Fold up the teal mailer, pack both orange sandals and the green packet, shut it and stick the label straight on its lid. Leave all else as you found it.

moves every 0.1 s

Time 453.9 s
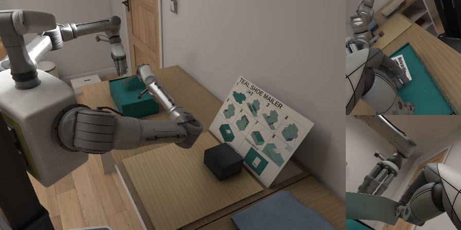C535 R454664586458547578478412541000t517543634i518556635m507547572r489545564e512657454 L426668602500600500459500591036t514475634i525423636m506424635r489423632e357607566

R503514511499485499500t500504499i500495499
R503516507499486501500t500505498i501493498m500500499r500500499
R501515502501491501500t500507498i501492498m500501498r500500498
R503514498t500508497i501492497m500501497r500501497
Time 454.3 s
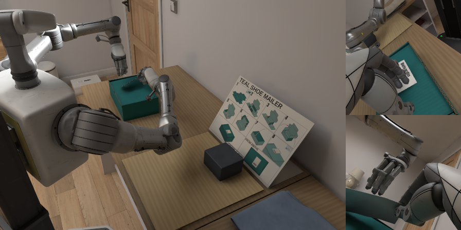C535 R455670589447547570471412537000t517543634i518556636m507547571r489546563e493671459 L425668602500600500459500591036t514475634i525423636m506424635r489423632e357607566

R505514496t500507498i501493498
R506513496t500505499i501497499r500500499
R505512497t500505499m500500501r500499501
R503511497t500505498r500499502
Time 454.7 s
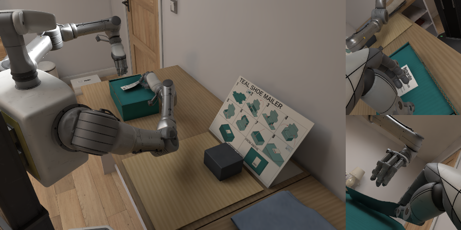C535 R457677588446547571471411537000t517542635i519555635m507548570r489546562e490673458 L426668602500600500459500591036t514475634i525423636m506424635r489423632e357607566

R503508498t500506498i500498499m500499502
R502505498
R501502498
hold
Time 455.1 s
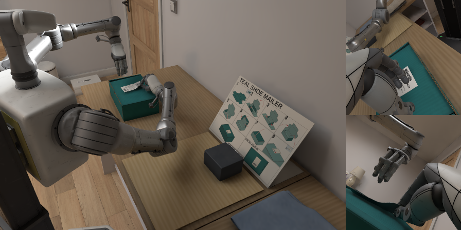C535 R458680588447547570471412537000t517541634i518554635m507547571r489545563e489674458 L426668602500600500459500591036t514475634i525423636m506424635r489423632e357607566

R500498498
hold
L500499497
R500496498 L503500493
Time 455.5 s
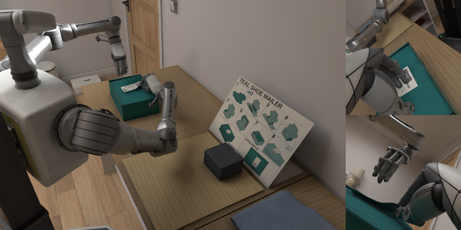C535 R458680588447547570471412537000t517541634i518554635m507547571r489545563e489674458 L426668602500600500459500591036t514475634i525423636m506424635r489423632e357607566

R500493496 L506502488
R499490495e507495499 L509504481500499500500
R499489493e508496498 L511505476500498500500
R499491493 L513507472500498500500
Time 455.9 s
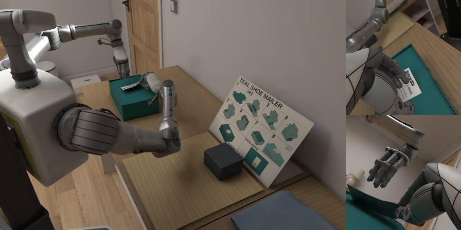C535 R458676587447547570471412537000t517541634i518554635m507547571r489545563e492673457 L430670594500600500457500590036t514475634i525423636m506424635r489423632e355607566

R500498494 L514508471500498500500
R502503496 L513506474500498500500
R503507497 L511504479500498499500
R503507497 L507503485e502502501
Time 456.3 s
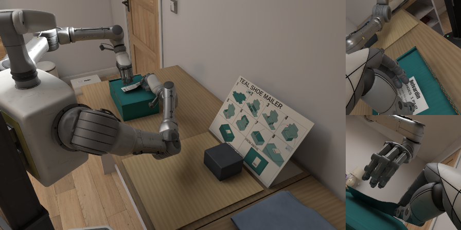C535 R458678586447547570471412537000t517541634i518554635m507547571r489545563e492674455 L435673584500600500455500589036t514475634i525423636m506424635r489423632e352608566

R502506498 L504502489e504500501
L503500494
hold
L500499498
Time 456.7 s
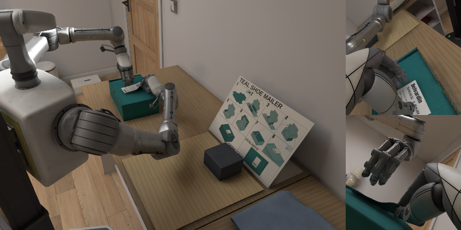C535 R459680586447547570471412537000t517541634i518554635m507547571r489545563e491675456 L436674582500600500455500589036t514475634i525423636m506424635r489423632e352608566

hold
L499501498499500500500
L499511499496500502500
R500499498 L498521499493500503500
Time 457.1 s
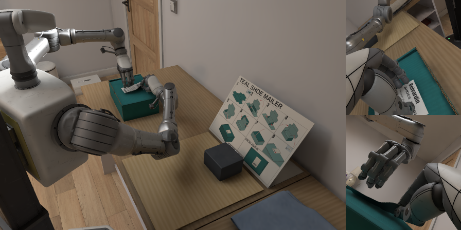C535 R459680586447547571471412537000t517541634i518554635m507547571r489545563e491675456 L436677582499600496455503589036t514475634i525423636m506424635r489423632e354610566

L498523499
L499518499
L499513498
R499499497 L500511497
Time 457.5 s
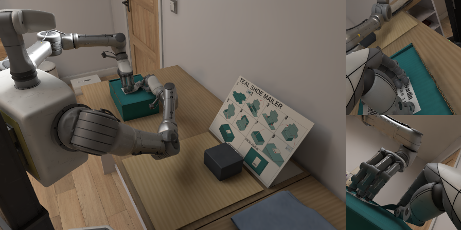C535 R459679585447547571471412537000t517541634i518554635m507547571r489545563e491675455 L435683582498600494455504589036t514475634i525423636m506424635r489423632e356614566

L500512498
L500510499
L500502498
R500499500 L502494499e505498500
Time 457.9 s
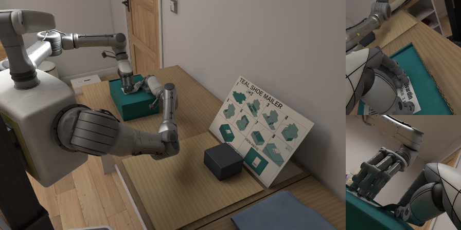C535 R459680585447547570471412537000t517541635i518554635m507547571r489545563e491675456 L435683582497600495455503589035t514475634i525423636m506423635r489423632e356614566

L512491504e518499500
Rt501508498m500500501r500500501 L521491507e530501499
L517500504
R499499498 L506508501
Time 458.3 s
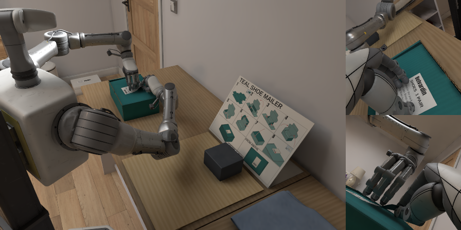C535 R459680585447547570471412537000t517541635i518554635m507547572r489545564e491674455 L442682585498600493455505589036t514475634i525423636m506423635r489423631e364614566

R498500498 L500513499
L499513499
Rt502510496m500500499r500500499 L499513498
Rt502512496i500498499m500501498r500500498
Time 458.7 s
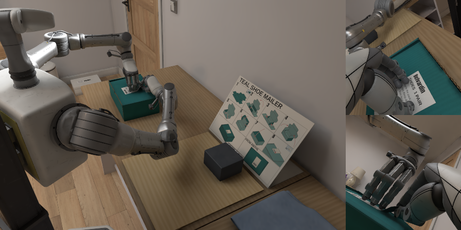C535 R458680585447547571471412537000t517541635i518554635m507547572r489545564e490674456 L442683585498600495455503589034t515474633i525423636m506424635r490422632e364615566

Rt502513495i500496498m500501497r500501498 Lt500502501r499501499
Rt502514495i501495498r500501498 Lm500500501
Rt502515495i501494498m500500498r500501498 Lt500500501i500502499r499501500
Lt500495500i500504499m500501500
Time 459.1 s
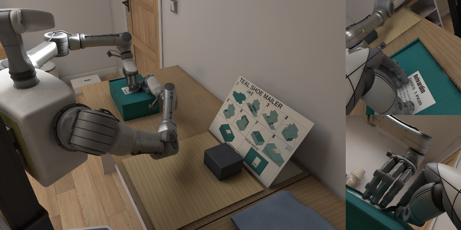C535 R458680585447547571471412537000t517542634i518554635m507548569r489546561e490674456 L442683585498600495455503589034t515474633i524425635m506424635r489422631e364615566

R500499499t502510497i501496499 Lt500491499i500506499m500502500
R500498500t500503499i500499500r500500501 Lt500491498
R499497501t500499500i500501500m500500501 Lt500492499
R500495501 Lt500494499i500499500
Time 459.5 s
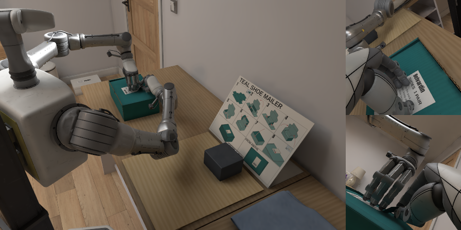C535 R458679585447547570471412537000t517539635i519553635m507548569r489547562e490674456 L442683585498600495455503589030t515473633i524430634m507424635r489422632e364615566

R500495500t500499500 Lt500496500i500498500
R501497499i499504501 Lt500497500i500497500m500501500
R502498497t500500499i498508502 Lt500498500
R503499495t500497498i498512502m500499503r500499503
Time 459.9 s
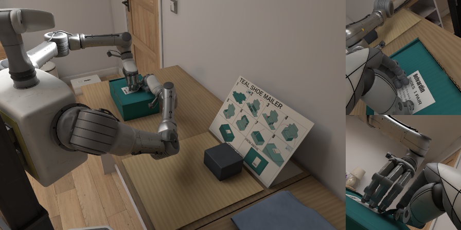C535 R458678585447547571471412537000t516536635i518553635m507548569r489547562e491674456 L441683585498600495455503589032t515473633i525427634m507424634r489422632e364615566

R505499492t499493498i498515501m500499506r500498505 L500512498t500494500i500501500m500502500
R506499489t499489498i498518501m500499508r500499506 Lt500492499i500503499m500503500
R507499487t498489499i499511499m500500507r500499505 Lt500493500i500503500
R508499485t498490499m500500502r500499504 Lt500496500
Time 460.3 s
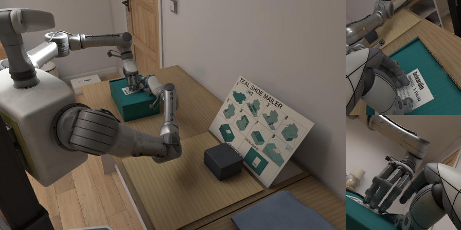C535 R460678581447546571471411537015t515527633i516570636m507547578r489545569e493676452 L442683585498600495456504589025t516468632i525429634m507424634r489422632e365616566

R507499487t500497501m499500502r500499503 Lt499498501i500500501
R504500493r500499502 Lt499500501i500498500m500501501
Rt500499502 Lt499502501i500497500m500500501
Rm500500501 Lt499503501i500497500
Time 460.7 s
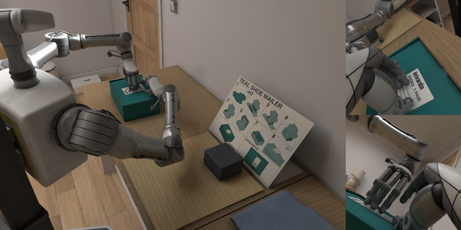C535 R461678579447547571471412537016t515527634i517570636m506547579r489543571e495677449 L442683585498600495455504589025t516468632i525428634m507425634r488423632e365616566

Lt499504502i500497501m500499501
R501499498t499494501i500504500 Lt499505502
R504494489t499490500i500507500e512501491
R509488479t498485500i500510500
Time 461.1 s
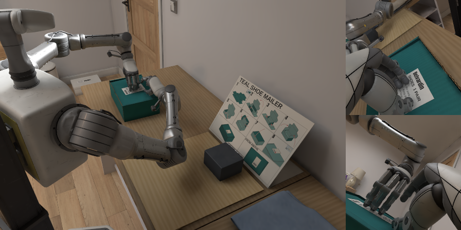C535 R462676576447547571471412537024t514520635i517575636m507547580r489543571e498677447 L442683585498600495455504589027t516468632i525425635m507425634r488423632e365616566

R510481469t498487499i500510500
R510477463t499496500 L499510497t499506502i500499500
R509475461t500502500 L499502496498501500500
R508475461t501505500e531489467 L502494496e506497500
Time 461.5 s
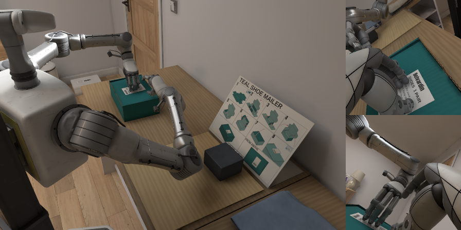C535 R467667560447547571471412537035t513514634i517583636m507547580r489543571e510676433 L442682585497600494456505590030t515470633i525424635m507425635r488423632e365616566

R507474461t501504500e531485467 L512491501499499500500e516496499
R507474460e527484468 L522491506500496500500t499504500m500499500e528499497
R506477463t500502500 L524495506500496500500e531503495
R503486478 L515498504t500501500e521503495
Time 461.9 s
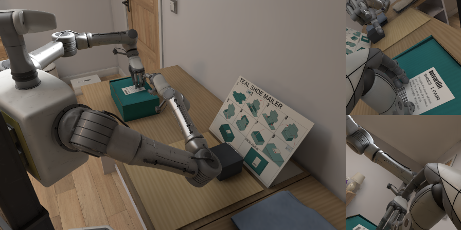C535 R470657545447547571471412537031t513517634i517583636m507547580r489543571e524668418 L451680587498600493452505587036t514475634i525424635m507424635r488423632e373615565

L504500501500499499500
hold
hold
hold
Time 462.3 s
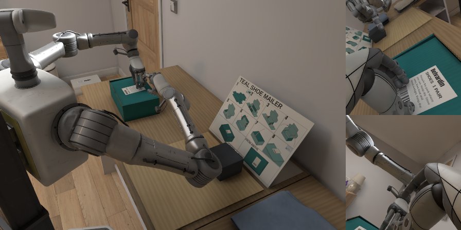C535 R469657545447547570471412537031t513518634i517583636m507547580r489543571e524667417 L451680588499600492451506587035t514475634i525424635m507424635r488423632e374615565

hold
R501496493 L504499499500499500500
R501493488 L508501501
R502492487 L506508500501499501500
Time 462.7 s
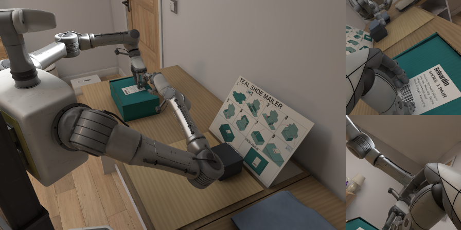C535 R470655542447547571471412537031t513518634i517583636m507547580r489543571e526666415 L453681588498600492451506587035t514475634i525424635m507424635r488423632e376615564

R502492488 L502514498
R500494492 L499511498
Lt500501500
hold
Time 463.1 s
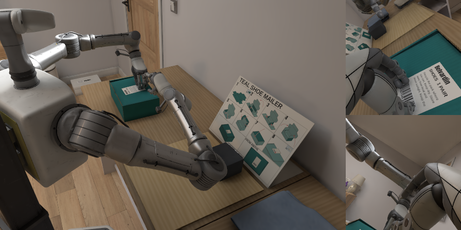C535 R470653539447547571471412537031t513518634i517583636m507547580r489543571e527664412 L453682588497600495450503587035t514475634i525424635m507423635r488423632e378616564

L499510499
Lt500501501
Lm499500501
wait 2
R500500502
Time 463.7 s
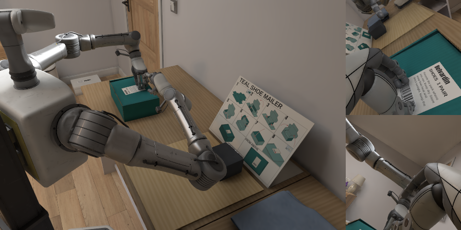C535 R470653539447547571471412537031t513518634i517583636m507547580r489543571e527665412 L453682588497600495450503587035t514475634i525424635m506423635r488423632e378616564

R500501503
Lt500502502
hold
hold
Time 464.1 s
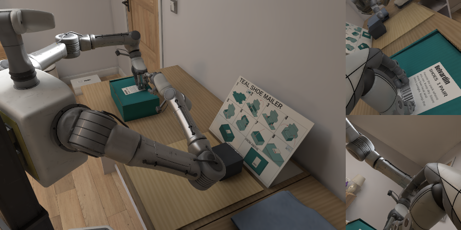C535 R470653540447547571471411537031t513518634i517583636m507547580r489543571e527665413 L453682588497600495450503586034t514474635i525424635m506423635r488423632e378616564

hold
L498498499t499504500i500498500m500499500r500499500
L495484501498500499500t499509500i500495500m500495500r500495500
L485470508499499499500t498510500i500493500m500493500r500493500
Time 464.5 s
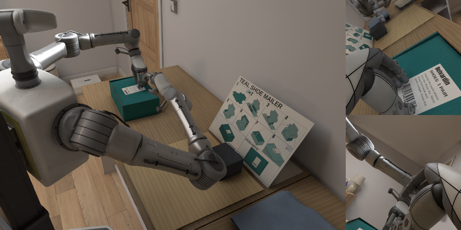C535 R471654541446547570472412537031t513518634i517583636m507547580r489543571e527665413 L452678589497600494450504586043t514480635i525421636m506420636r488420632e376615564

R498498497500500500500 L474463514500497499500t499505499e482480504
L465468519501496499500t500501499e479482504
L461476523502496499500e478487503
L460482526502496500500e480492501
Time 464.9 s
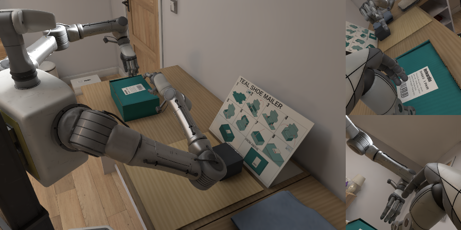C535 R470654540446547570471412537031t513518634i517583636m507547580r489543571e527665413 L437666599499600496445503583050t513482634i525417636m506416636r488416632e365607566

R500499500 L461482526501496500500e484492500
L461481525501496500500e486491499
L460480524502496500500e488492500
L462482522502496500500e490494499
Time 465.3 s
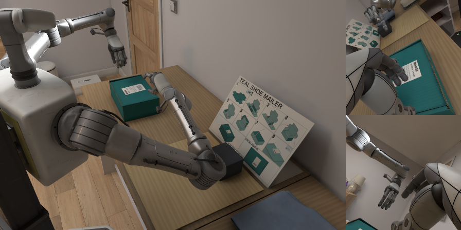C535 R470654540446547570472412537031t513518634i517583636m507547580r489543571e527665413 L420658610500600498440502580050t513482634i525417636m506416636r488416632e356603566

L468484520502496500500e495494499
L477488514e502495500
L485492508501499501500
L493495503
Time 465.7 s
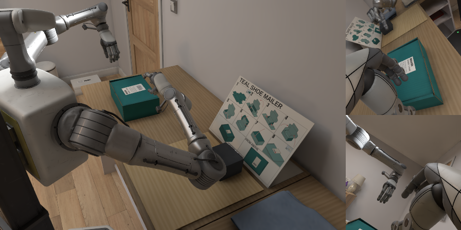C535 R470654540446547570472412537031t513518634i517583636m507547580r489543571e527665413 L411654617500600500437500578050t513482634i525417636m506416636r488416632e352601566

hold
hold
hold
hold
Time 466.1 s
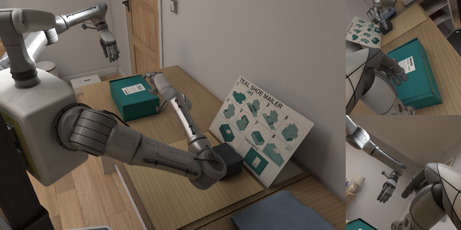C535 R470654540446547570472412537031t513518634i517583636m507547580r489543571e527665413 L411654617500600500437500578050t513482634i525417636m506416636r488416632e353600566

hold
hold
hold
